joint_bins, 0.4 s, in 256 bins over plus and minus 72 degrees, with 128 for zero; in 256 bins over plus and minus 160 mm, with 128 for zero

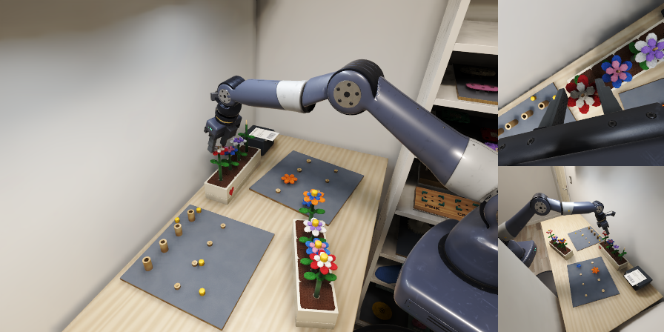R joints -11 71 27 -3 59 7, 796 140 211, 38 3 -92, 9 -100 0, 45. Torso joints 580. Base. Camera 86 654 733, 60 -56 -57, -68 -73 -1

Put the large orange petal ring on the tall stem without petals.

132 110 160 133 112 115 105 128 128 128 128
